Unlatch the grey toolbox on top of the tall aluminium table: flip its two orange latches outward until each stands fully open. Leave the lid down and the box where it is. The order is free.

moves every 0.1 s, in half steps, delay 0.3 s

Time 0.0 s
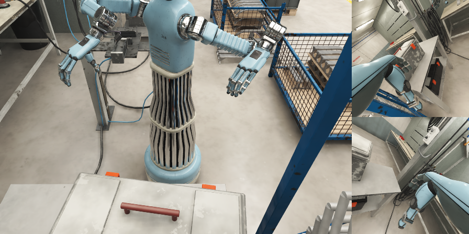C543 R406651475500600500430500429108t516523626i525655627m507655627r489656622l472656603e398613570 L567661474500600500570500571108t516477626i525345627m507345627r489344622l472344603e599667550

hold
L499500502t507496502i500496499m500499500
Lt536473500i501482492m500487499r500495499l500499499
Lt560442483i502468480m499463490r498480493l496495495
R499498502 Lt555417456i503461468m498455482r495467484l491490489
Lt515412438i503470469m498455469r493463476l486483479
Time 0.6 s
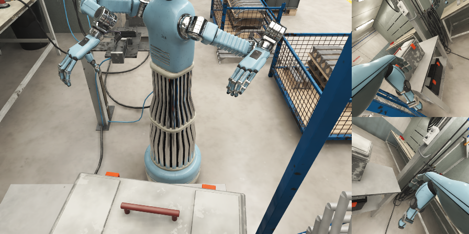C543 R406651475500600500430500429108t516523626i525655627m507655627r489656622l472656603e398613570 L567661474500600500570500571108t517477627i525344627m507345627r489344622l472344603e599667550

Lt485437450r494471475l487483477
Li501494490m500490488r497488486l492492488
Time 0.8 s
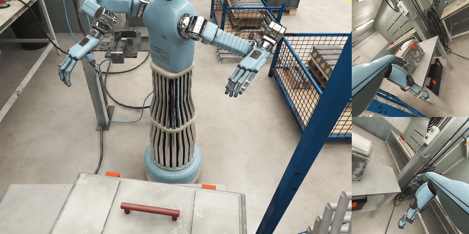C543 R406651475500600500430500429108t516523626i525655627m507655627r489656622l472656603e398613570 L567661474500600500570500571108t552453627i526327619m506329626r488337621l472344603e599667550

Lt485489494i501500500m500501501r499495493l497497495
Lt493500506i502509514m500537532r500512513l499501501
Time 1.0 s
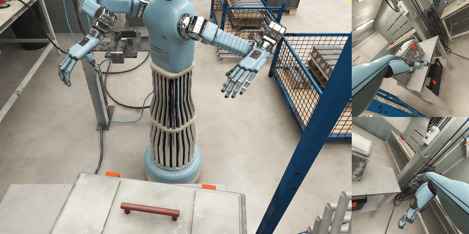C543 R406651475500600500430500429108t516523626i525655627m507655627r489656622l472656603e398613570 L567661474500600500570500571079t585395588i528302597m505296609r484311607l465337596e599667550

Lt490508515i503518524m500608535r504572540l503530523
Lt482513519i502532533m501643484r509631512l515586522
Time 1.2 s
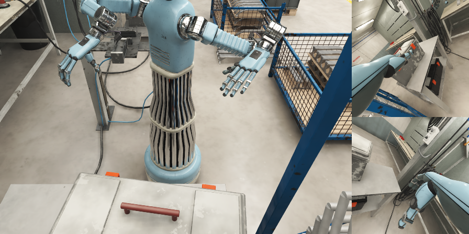C543 R406651475500600500430500429108t516523626i525655627m507655627r489656622l472656603e398613570 L567661474500600500570500571057t566365564i529297589m505285596r481297593l458328584e599667550

Lt475515515i500523523m502609441r509626455l521608481
Lt480510507i500515513m501545439r506571433l514578447
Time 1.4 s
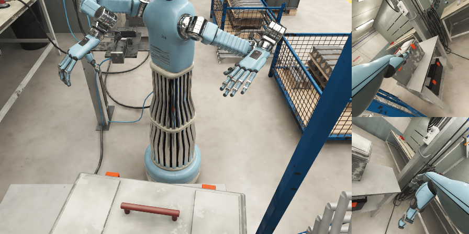C543 R406651475500600500430500429108t516523626i525655627m507655627r489656622l472656603e398613570 L567661474500600500570500571050t562363565i530299592m505293606r481299595l457330586e599667550

Lt491510504i501506505r501517460l508528451
Lt497511502i502504503m500501492r500502491l503502478
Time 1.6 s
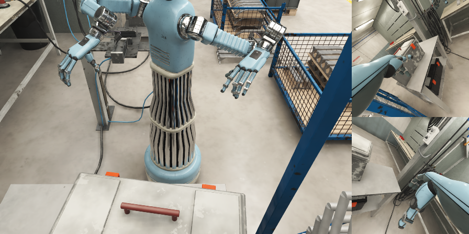C543 R406651475500600500430500429108t516523626i525655627m507655627r489656622l472656603e398613570 L567661474500600500570500571000t555370578i532315612m505392632r485371632l464364612e599667550

Lt498510498i501504503r500500497
L495500485497496501500m500500498r500500497
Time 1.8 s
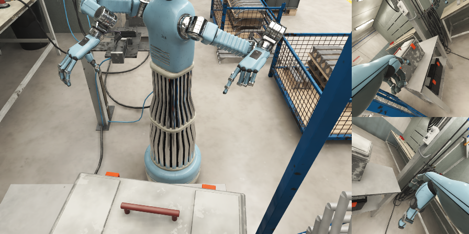C543 R406651475500600500430500429108t516523626i525655627m507655627r489656622l472656603e398613570 L567661474500600500570500571000t539370585i530326622m506437577r491441577l476440580e599667550

L486502463497492501500t499504500i500502502r500500497l501500498
L476506438495486502500r500500497
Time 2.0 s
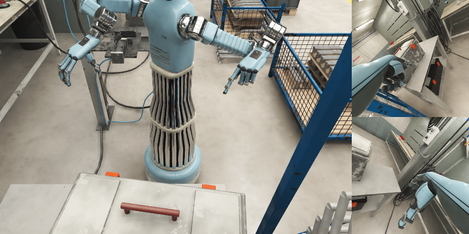C543 R406651475500600500430500429108t516523626i525655627m507655627r489656622l472656603e398613570 L567661474500600500570500571000t536372587i532330625m506437571r491442568l478442560e599667550

L468510420492482504500i500501500
L463510409490480503500i500501500
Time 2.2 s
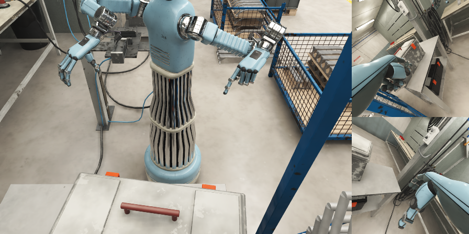C543 R406651475500600500430500429108t516523626i525655627m507655627r489656622l472656603e398613570 L567661473499600500569501572000t535380586i532331626m506438569r491442566l479442558e599667550

L464510408490478503500
L463512409490478505500
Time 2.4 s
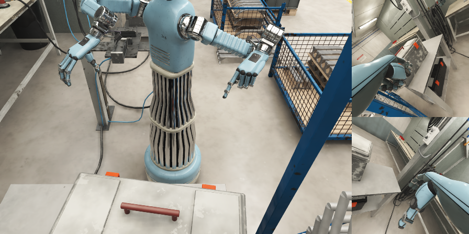C543 R406651475500600500430500429108t516523626i525655627m507655627r489656622l472656603e398613570 L564662466499600498566502575000t535381586i532332627m506437569r491443565l479442557e599667546

L463514409490480505500
L463516409490480505500
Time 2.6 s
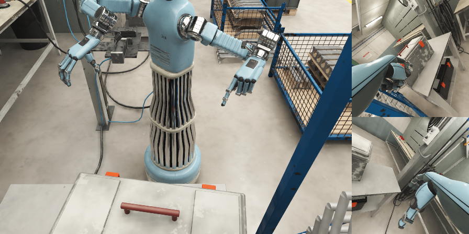C543 R406651475500600500430500429108t516523626i525655627m507655627r489656622l472656603e398613570 L560663456498600496560505580000t535382586i532333627m506437569r491442564l479442556e597667541

L463516409488478504500
L463516411488478504500
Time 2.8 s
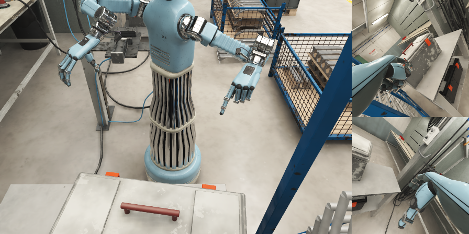C543 R406651475500600500430500429108t516523626i525655627m507655627r489656622l472656603e398613570 L556665446497600493553508584000t535382586i532333627m506437569r491442564l479442556e596667536

L463518411488480504500
L463522411490480503500
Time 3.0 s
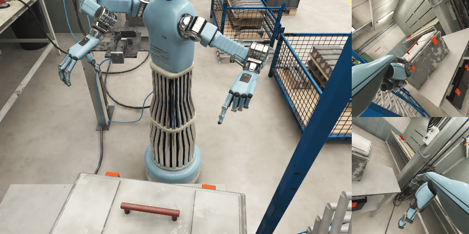C543 R406651475500600500430500429108t516523626i525655627m507655627r489656622l472656603e398613570 L552667435496599490547511588000t535382586i532333627m506437569r491442564l479442556e594667530

L463524411490480503500
L463524411488480504500
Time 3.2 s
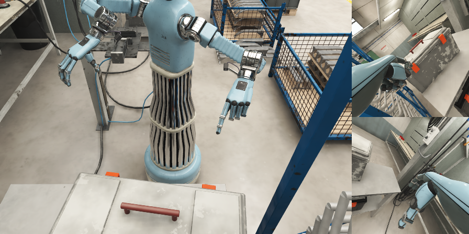C543 R406651475500600500430500429108t516523626i525655627m507655627r489656622l472656603e398613570 L548669425496599486539514591000t535382586i532333627m506437569r491442564l479442556e591667524

L463524411488480504500
L467524423490482503500
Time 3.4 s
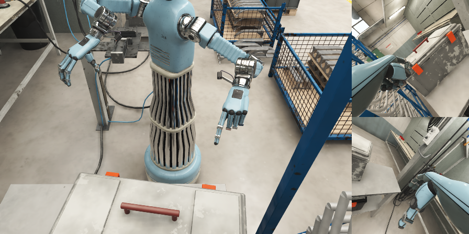C543 R406651475500600500430500429108t516523626i525655627m507655627r489656622l472656603e398613570 L544671415496599484532517593000t535382586i532333627m506437569r491442564l479442556e588666518

L476520440492486504500
L484512464493492502500
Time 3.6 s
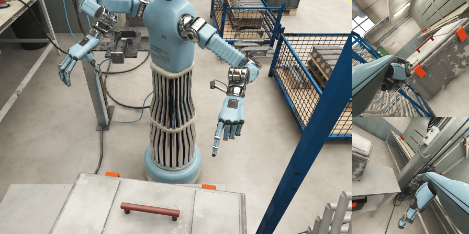C543 R406651475500600500430500429108t516523626i525655627m507655627r489656622l472656603e398613570 L540674405496598480525520595000t535382586i532333627m506437569r491442564l479442556e583666512

L492502486496496500500
hold
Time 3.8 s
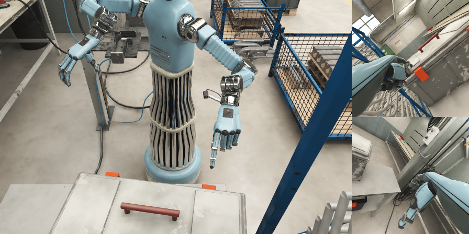C543 R406651475500600500430500429108t516523626i525655627m507655627r489656622l472656603e398613570 L537677396496597477518523596000t535382586i532333627m506437569r491442564l479442556e577667506

L501500503
hold
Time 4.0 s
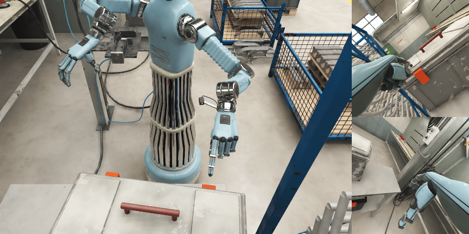C543 R406651475500600500430500429108t516523626i525655627m507655627r489656622l472656603e398613570 L535679391496597475515525596000t535382586i532333627m506437569r491442564l479442556e574668503

hold
L496538488
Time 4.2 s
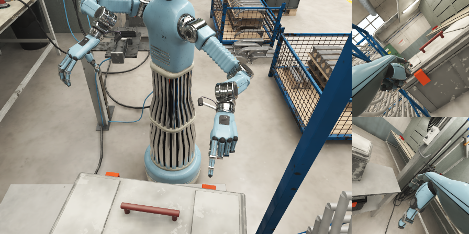C543 R406651475500600500430500429108t516523626i525655627m507655627r489656622l472656603e398613570 L535678391496597475514526596000t535382586i532333627m506437569r491442564l479442556e573669502

L494572476
L496570482
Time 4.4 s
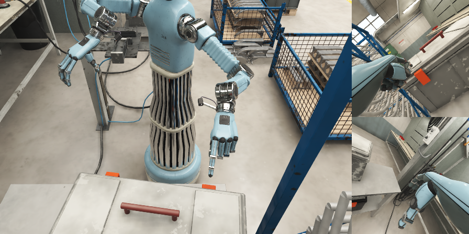C543 R406651475500600500430500429108t516523626i525655627m507655627r489656622l472656603e398613570 L535679391496597474514526596000t535382586i532333627m506437569r491442564l479442556e573669503

L500550496
L503532510i500502501
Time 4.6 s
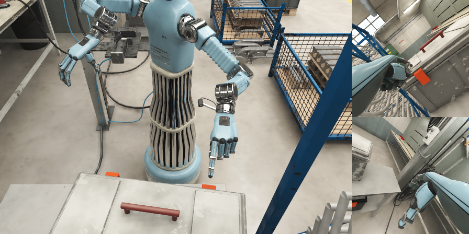C543 R406651475500600500430500429108t516523626i525655627m507655627r489656622l472656603e398613570 L534682390496597474514526596000t535382586i532333627m506437569r491442564l479442556e572670502

L503526514
L504518517i500508505
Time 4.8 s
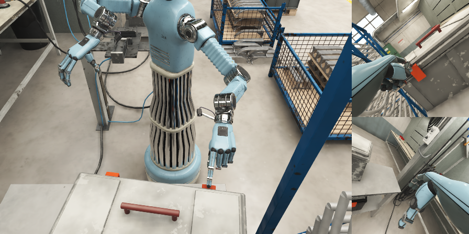C543 R406651475500600500430500429108t516523626i525655627m507655627r489656622l472656603e398613570 L534689387496596474514526595000t535382586i532331626m506437569r491442564l479442556e570673502

L504512523i500507505
L504504529i500512508
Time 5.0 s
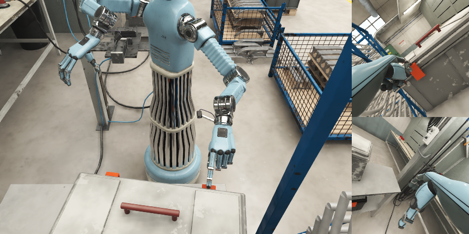C543 R406651476500600500430500429108t516523626i525655627m507655627r489656622l472656603e398613570 L534691388496596472514528595000t535382586i532326623m506437569r491442564l479442556e570676504

L506496530i499513508
L505490526i500511507
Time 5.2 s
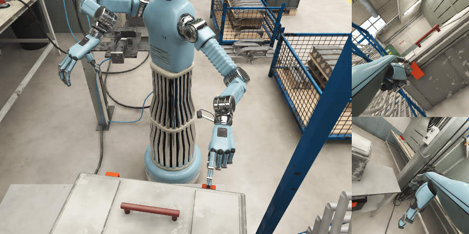C543 R406651475500600500430500429108t516523626i525655627m507655627r489656622l472656603e398613570 L534692389495596472514529595000t535382586i532324621m506437569r491442564l479442556e571677505

L503486520i499510506
L502476507
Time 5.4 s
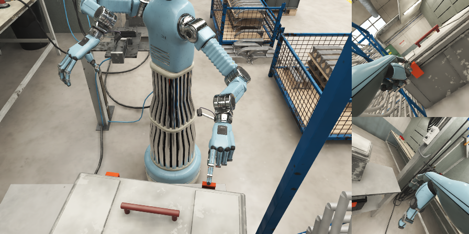C543 R406651475500600500430500429108t516523626i525655627m507655627r489656622l472656603e398613570 L535691393496596472514529595000t535382586i532326622m506437569r491442564l479442556e573677507

L497468490i500499499
L495482474i500495497
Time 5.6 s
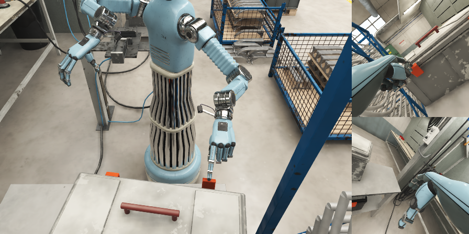C543 R406651475500600500430500429108t516523626i525655627m507655627r489656622l472656603e398613570 L535690395496596473514528595000t535382586i532334627m506437569r491442564l479442556e575677509

L494502466i500494497
L495518473
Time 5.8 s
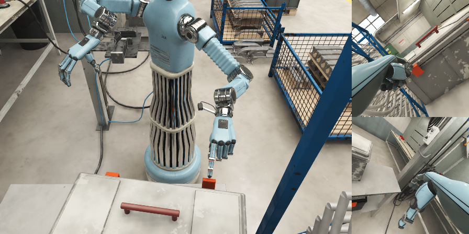C543 R406651475500600500430500429108t516523626i525655627m507655627r489656622l472656603e398613570 L536688396496596474514527595000t535382586i532339631m506437569r491442564l479442556e576676509

L498528489
L503526516
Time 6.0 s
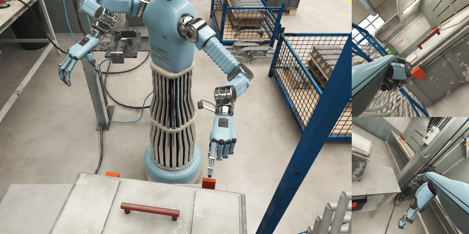C543 R406651475500600500430500429108t516523626i525655627m507655627r489656622l472656603e398613570 L535686394496597474514526596000t535382586i532337629m506437569r491442564l479442556e574673506

L506522536
L507524543
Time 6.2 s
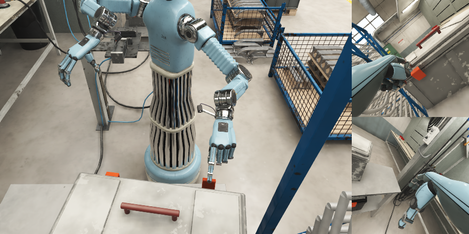C543 R406651475500600500430500429108t516523626i525655627m507655627r489656622l472656603e398613570 L534688390496597475514526596000t535382586i532333628m506437569r491442564l479442556e572673504

L506530541i500500499
L503532531
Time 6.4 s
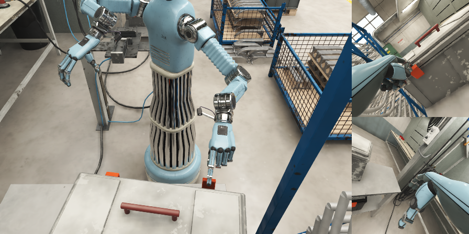C543 R406651475500600500430500429108t516523626i525655627m507655627r489656622l472656603e398613570 L535691391496597475514526596000t535382586i532333627m506437569r491442564l479442556e572675506

L502532522i500501500
L501534513
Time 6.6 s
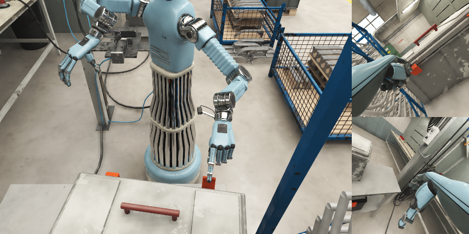C543 R406651475500600500430500429108t516523626i525655627m507655627r489656622l472656603e398613570 L535693396496596474514526595000t535382586i532333627m506437569r491442564l479442556e575678510

R499500502 L502534507
L501522503
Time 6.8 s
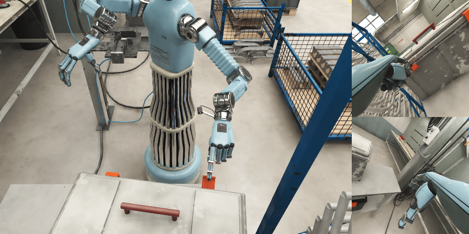C543 R406651475500600500430500429108t516523626i525655627m507655627r489656622l472656603e398613570 L536697400496596474514526595000t535382586i532332626m506437569r491442564l479442556e576681513

Li500503502
hold
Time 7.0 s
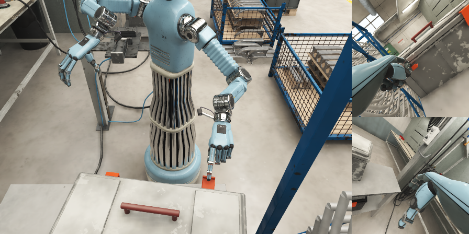C543 R406651475500600500430500429108t516523626i525655627m507655627r489656622l472656603e398613570 L536701401496596474514526595000t535382586i532333626m506437569r491442564l479442556e576683515

L499504502
L499498502i500505504
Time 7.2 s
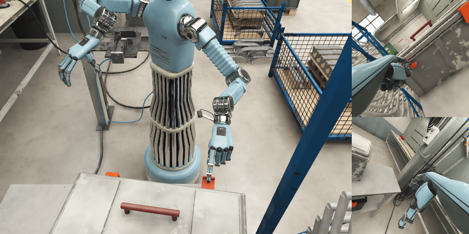C543 R406651475500600500430500429108t516523626i525655627m507655627r489656622l472656603e398613570 L536703401496596474514527595000t535382586i532330625m506437569r491442564l479442556e575684516

L500472504i500506504e513478494
L497442507i500506504
L470426512i500505503
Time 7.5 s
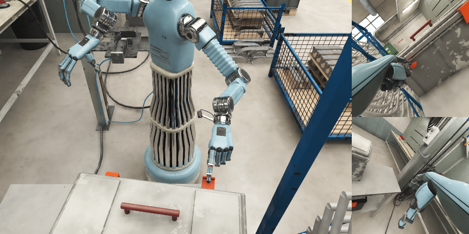C543 R406651475500600500430500429108t516523626i525655627m507655627r489656622l472656603e398613570 L536703401496596473514527595000t535382586i532330625m506437569r491442564l479442556e575684516

L439430515i500499499
L416446513i500497498
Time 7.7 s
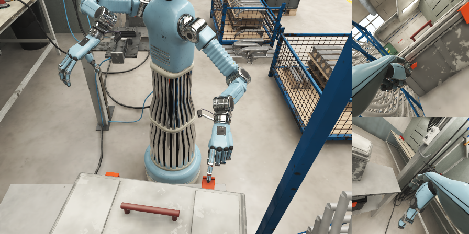C543 R406651475500600500430500429108t516523626i525655627m507655627r489656622l472656603e398613570 L536701401496596474514526595000t535382586i532333627m506437569r491442564l479442556e576682516

L405462509
L398470509
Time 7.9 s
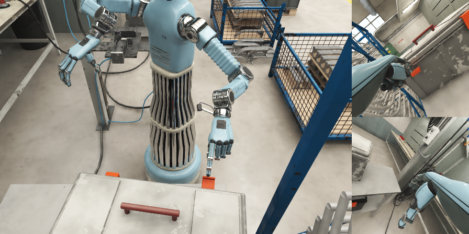C543 R407651475500600500430500429108t516523626i525655627m507655627r489656622l472656603e398613570 L534693403496597474514526595000t535382586i532336629m506437569r491442564l479442556e577679514

L397476508
L397480508
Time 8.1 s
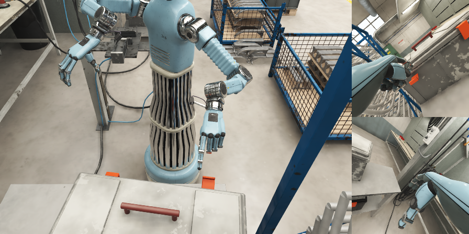C543 R406651475500600500430500429108t516523626i525655627m507655627r489656622l472656603e398613570 L525687404496597474514526596000t535382586i532335628m506437569r491442564l479442556e574678510

L397484506
L396486504
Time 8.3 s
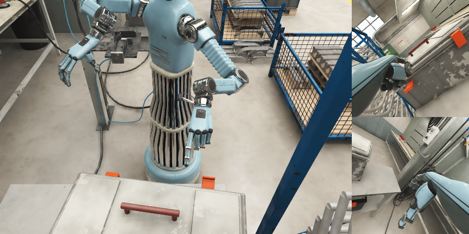C543 R406651475500600500430500429108t516523626i525655627m507655627r489656622l472656603e398613570 L514683405497597474514526596000t535382586i532334627m506437569r491442564l479442556e569678504

L394488503
L394490503
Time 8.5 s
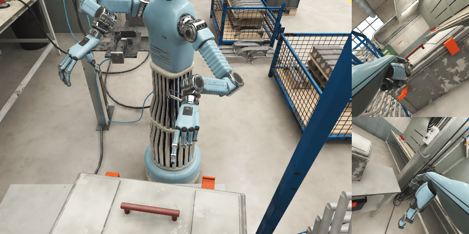C543 R406651475500600500430500429108t516523626i525655627m507655627r489656622l472656603e398613570 L502681406497597474514526596000t535382586i532334627m506437569r491442564l479442556e561678499

L396494499
L396496497
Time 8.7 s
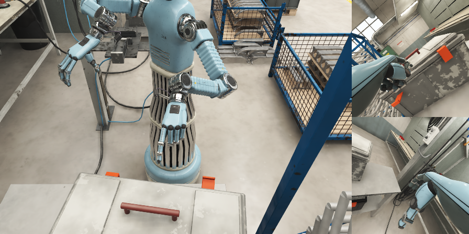C543 R406651475500600500430500429108t516523626i525655627m507655627r489656622l472656603e398613570 L491680406497597474514526596000t535382586i532334627m506437569r491442564l479442556e553679494

L400498493
L419504487
